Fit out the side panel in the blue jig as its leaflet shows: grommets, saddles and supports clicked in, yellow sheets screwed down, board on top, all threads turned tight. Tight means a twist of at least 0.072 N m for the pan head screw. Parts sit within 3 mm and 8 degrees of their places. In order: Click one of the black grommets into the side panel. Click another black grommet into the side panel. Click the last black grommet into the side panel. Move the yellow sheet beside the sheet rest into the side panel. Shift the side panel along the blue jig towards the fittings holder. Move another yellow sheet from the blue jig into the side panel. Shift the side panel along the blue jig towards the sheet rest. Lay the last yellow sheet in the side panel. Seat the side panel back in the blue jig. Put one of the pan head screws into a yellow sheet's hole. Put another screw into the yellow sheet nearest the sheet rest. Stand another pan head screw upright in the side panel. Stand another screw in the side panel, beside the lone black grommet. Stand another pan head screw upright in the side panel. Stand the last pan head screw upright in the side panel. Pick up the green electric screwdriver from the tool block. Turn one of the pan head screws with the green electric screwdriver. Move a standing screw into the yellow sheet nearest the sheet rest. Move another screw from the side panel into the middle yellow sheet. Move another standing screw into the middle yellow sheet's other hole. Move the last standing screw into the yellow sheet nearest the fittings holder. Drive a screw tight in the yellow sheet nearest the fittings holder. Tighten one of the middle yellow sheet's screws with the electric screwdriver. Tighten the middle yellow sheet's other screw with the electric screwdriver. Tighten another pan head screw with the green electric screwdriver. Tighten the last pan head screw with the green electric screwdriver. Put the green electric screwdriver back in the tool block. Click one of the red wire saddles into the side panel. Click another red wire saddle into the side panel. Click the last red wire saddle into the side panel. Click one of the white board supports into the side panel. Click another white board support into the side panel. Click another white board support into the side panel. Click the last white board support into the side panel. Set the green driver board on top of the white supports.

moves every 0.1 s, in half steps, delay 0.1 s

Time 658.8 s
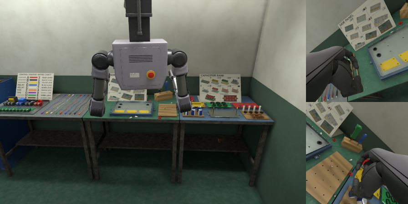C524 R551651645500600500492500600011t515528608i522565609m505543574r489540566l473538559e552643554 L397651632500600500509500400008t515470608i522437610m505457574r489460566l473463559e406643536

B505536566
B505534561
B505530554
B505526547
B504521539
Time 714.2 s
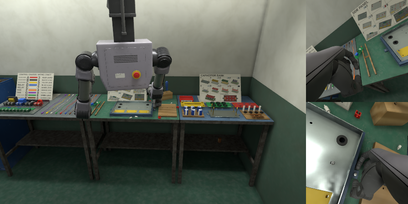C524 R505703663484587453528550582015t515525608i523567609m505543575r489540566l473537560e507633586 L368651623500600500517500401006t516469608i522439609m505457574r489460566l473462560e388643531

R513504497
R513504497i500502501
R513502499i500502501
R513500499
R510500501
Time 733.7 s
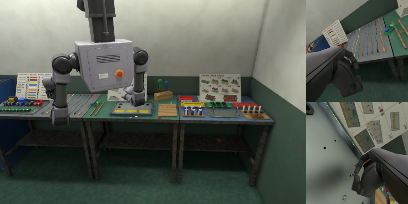C524 R468698678537593498506499600000t516536608i522554610m505543567r488541560l473539554e473643578 L314651592500600500544500410006t516469608i522439609m505457574r489460566l473462560e359643510

hold
R502504501
R504506501500502500500
R504506501
R504506501
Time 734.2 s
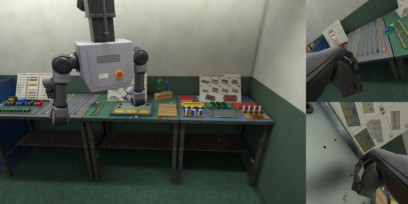C524 R468699678537593498507499600000t516536608i522554610m505543567r488541560l473539554e473643578 L314651592500600500544500410006t516469608i522439609m505457574r489460566l473462560e359643510

R504506501
R505506503
hold
R499500502501500498500
R498500499504498486500
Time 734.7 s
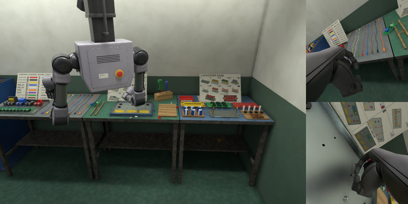C524 R469700678537593498507499600000t516536608i522554610m505543567r488541560l473539554e474642579 L314651592500600500544500410006t516469608i522439609m505457574r489460566l473462560e359643510

R496502499506496477500
R496502499505498483500
R498500499
hold
hold
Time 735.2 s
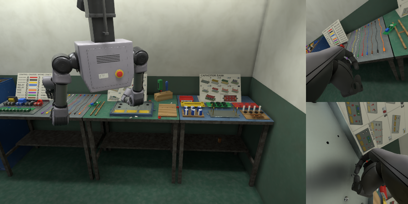C524 R469700679548588501505495600000t516536608i522554610m505543567r488541560l473539554e471642578 L314651592500600500544500410006t516469608i522439609m505457574r489460566l473462560e359643510

hold
hold
R499502498501498490500
R497502497504496478500
R492502498505496474500
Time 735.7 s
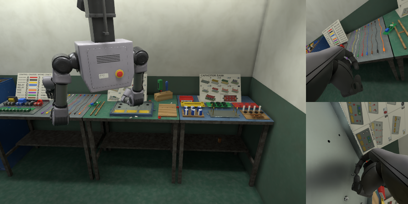C524 R469700678550586502505495600000t516536608i522554610m505543567r488541560l473539554e470642578 L314651592500600500544500410006t516469608i522439609m505457574r489460566l473462560e359643510

R492502498504496476500
R494502498504496476500
R496502499506498479500
R498502499503498488500
hold
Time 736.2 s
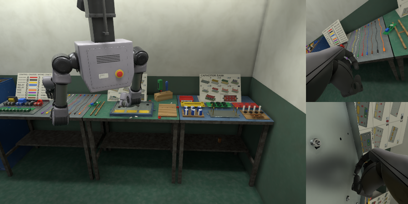C524 R468700678569572508500490599000t516536608i522554610m505543567r488541560l473539554e466641580 L314651592500600500544500410006t516469608i522439609m505457574r489460566l473462560e359643510

hold
R501502498503500490500
R497502497505498483500
R495504497503498482500
R499504498502498486500t500502500i500497498m500500501r500500501l500500501
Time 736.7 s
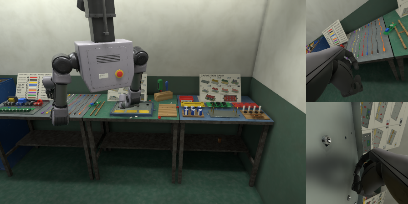C524 R468700678575565510497488599000t516536608i522554610m505543567r488541560l473539554e465641580 L314651592500600500544500410006t516469608i522439609m505457574r489460566l473462560e359643510

hold
R501502498501500498500
hold
hold
Rt500501499
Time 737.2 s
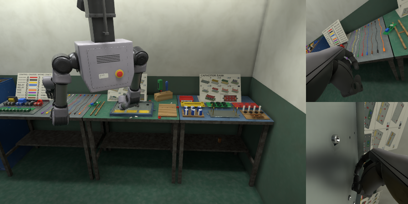C524 R468700678578561511496488599000t516536609i522554610m505543568r488541561l473539555e464640582 L314651592500600500544500410006t516469608i522439609m505457574r489460566l473462560e359643510

Rt500501500i500499500
Rt500499500i500501500
hold
Rt500499500i500502500
R498500499t500498500
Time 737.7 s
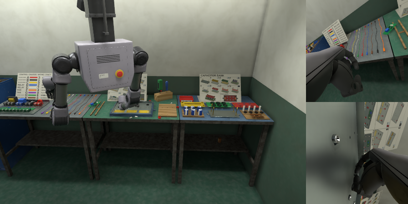C524 R468700678578562511496488599000t516535609i522555609m505543568r488541561l473539555e464640582 L314651592500600500544500410006t516469608i522439609m505457574r489460566l473462560e359643510

Rt500496500i500504500
Rt500495500i501508500m500500502r500500502l500500501
Rt500497500i501508501m500500504r500499503l500499503
Rt500499500i501506501m500500504r500499504l500499503
Ri500502500m500500503l500499503
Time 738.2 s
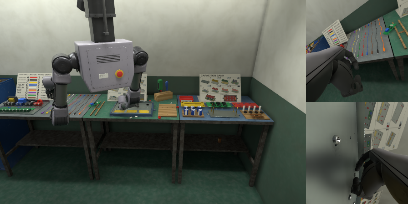C524 R468700678578562511496488599007t516531609i522562609m505543570r489541562l473538556e463640582 L314651592500600500544500410006t516469608i522439609m505457574r489460566l473462560e359643510

Rm500500502r500500502
Ri500499500
R502492501i500498500m500500501r500500501
R502484501499500502500i500498500
R504484501500500515500
R506486500501502529500i500499500
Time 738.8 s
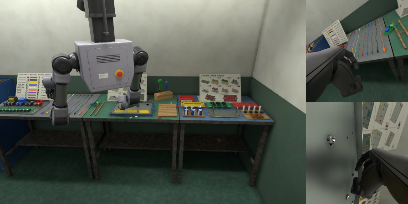C524 R468698678578562511496488599007t516531609i522562610m505543574r489540566l473538559e464641581 L314651592500600500544500410006t516469608i522439609m505457574r489460566l473462560e359643510

R508486500499502535500
R508488500499502537500
R508490500501504537500
R510492501501504537500
R510492501501502537500
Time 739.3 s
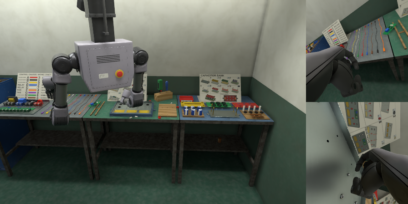C524 R469696678554583509502488599006t516531609i522562610m505543574r489540566l473537559e471643575 L314651592500600500544500410006t516469608i522439609m505457574r489460566l473462560e359643509

R511492499501502537500
R511492499499502537500
R510494501500502533500
R506496502501502521500
hold
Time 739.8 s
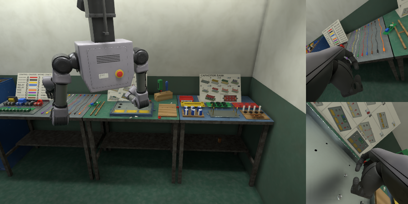C524 R470695677526596508508489599006t516531609i522562610m505543574r489540566l473537559e482644572 L314651592500600500544500410006t516469608i522439609m505457574r489460566l473462560e359643509

hold
hold
hold
Rt499497504i500505506m500500504r500500501
Rt499486512i501518515m500503521r500498513l500498506
Rt499472515i503534515m500525542r500507537l500501527
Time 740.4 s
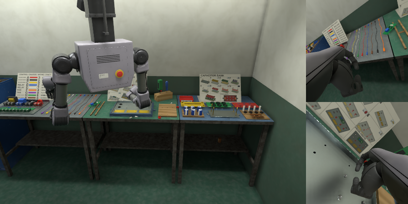C524 R471694678520598508509490599008t516530610i522563611m505543575r489540566l473537559e483644572 L314651592500600500544500410006t516469608i522439609m505457574r489460566l473462560e359643510

Rt500464510i503533508m500549544r497544553l496525546
Rt501472503i502524500m500557528r495561541l489557539
Rm500534509r496551517l488559516
Rt500494499m500519500r497529500l492536498
Rr499513498l497515494
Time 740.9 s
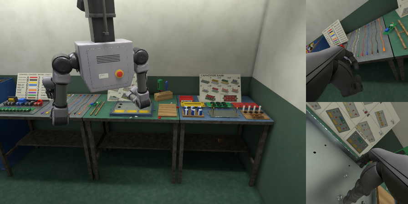C524 R471694678520598508509490599096t515490624i526604625m505599626r485594624l464586609e483644572 L314651592500600500544500410006t516469608i522439609m505457574r489460566l473462560e359643510

R500494500t500501500i500499500m500503499r500504499l499505498
R500462500i500499500
R500434500i500501500m500498500
R502450501
hold
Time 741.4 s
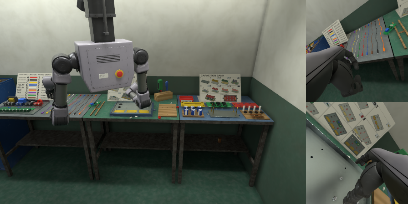C524 R471686678520598509509489599096t515490624i525599626m505604625r484604622l461600604e484644572 L314651592500600500544500410006t516469608i522439609m505457574r489460566l473462560e359643510

hold
hold
B500499500
B505491500
R500500500 B513479500
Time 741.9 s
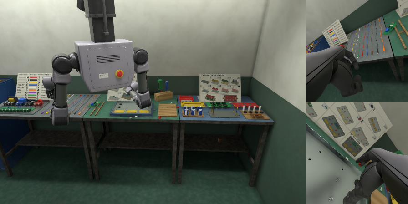C524 R471685678520598508509490599096t515490624i526602626m505604625r484604622l461600604e484644572 L314651592500600500544500410006t516469608i522439609m505457574r489460566l473462560e359643510

B519468500
B522464500
B519468500
B512481500
hold
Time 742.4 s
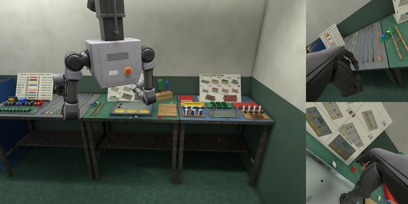C524 R482684695520598509509489599096t515490624i526602626m505604625r484604622l461600604e494644587 L325651609500600500544500410006t516469608i522439609m505457574r489460566l473462560e369643525

hold
hold
hold
hold
hold
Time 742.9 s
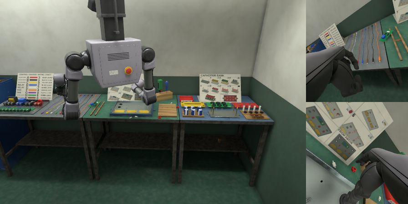C524 R481684694520598508509490599096t515490624i526602626m505604625r484604622l461600604e495644588 L324651609500600500544500410006t516469608i522439609m505457574r489460566l473462560e370643526

hold
hold
R515462514498494501500t500505501i500501500m500499500
R532426529497486503500t500508501i500497500m500495500r500496500l500498501
R541416540497482505500t500511501i499493500m500492500r501493500l501495502
